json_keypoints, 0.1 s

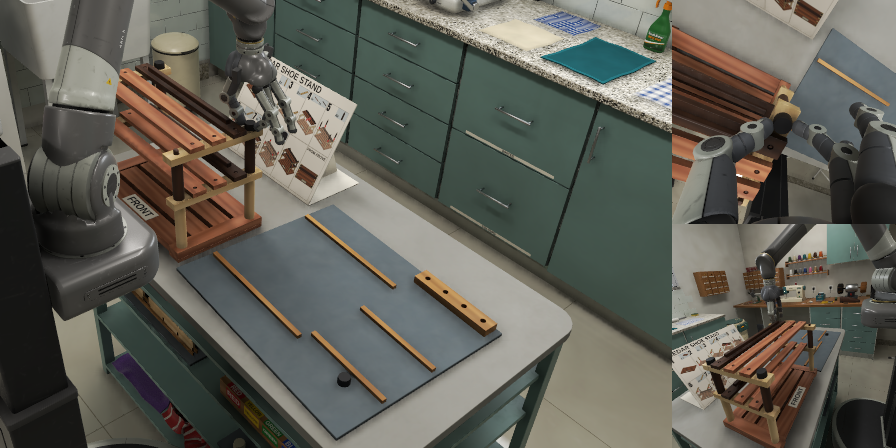R 579 219 312, 2 1 -100, 39 -92 0, 24, tips 0 -26 175, 30 94 176, 0 21 177, -30 94 176. Base. Camera -329 -988 1131, 57 57 -59, 74 -67 8
{"arm": {"points": [577.3, 217.8, 432.1, 571.0, 238.6, 312.1, 587.8, 198.5, 312.2], "thumb": [0.0, -26.0, 174.9], "index": [30.3, 94.3, 176.2], "middle": [0.0, 20.8, 177.2], "ring": [-30.3, 94.1, 176.3]}, "base": [0.0, 0.0, 0.000]}

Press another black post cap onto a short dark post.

{"arm": {"points": [577.5, 218.2, 439.0, 570.0, 241.1, 318.9, 588.9, 196.3, 319.1], "thumb": [0.0, -29.0, 174.9], "index": [30.3, 95.0, 176.3], "middle": [0.0, 23.8, 177.2], "ring": [-30.3, 95.1, 176.3]}}
